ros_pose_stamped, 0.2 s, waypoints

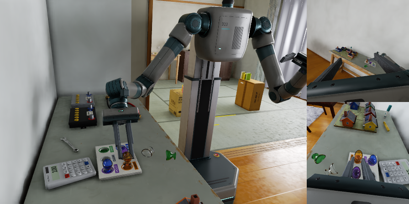R 560 -694 45, 71 0 -71, 0 -100 0, 28. L 568 0 328, 38 -92 -7, -83 -37 42, 128. Camera 1162 -812 443, -90 31 -32, 31 95 4
right_pose: {position: {x: 0.5601, y: -0.6939, z: 0.0451}, orientation: {x: 0.924, y: 0.001, z: 0.383, w: 0.000}}
right_gripper: {position: 0.0276}
left_pose: {position: {x: 0.5680, y: 0.0000, z: 0.3277}, orientation: {x: 0.682, y: -0.266, z: 0.469, w: 0.494}}
left_gripper: {position: 0.1280}

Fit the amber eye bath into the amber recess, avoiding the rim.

right_pose: {position: {x: 0.5596, y: -0.6938, z: 0.0310}, orientation: {x: 0.923, y: -0.001, z: 0.386, w: -0.002}}
right_gripper: {position: 0.0263}
left_pose: {position: {x: 0.5684, y: -0.0006, z: 0.3271}, orientation: {x: 0.682, y: -0.266, z: 0.469, w: 0.494}}
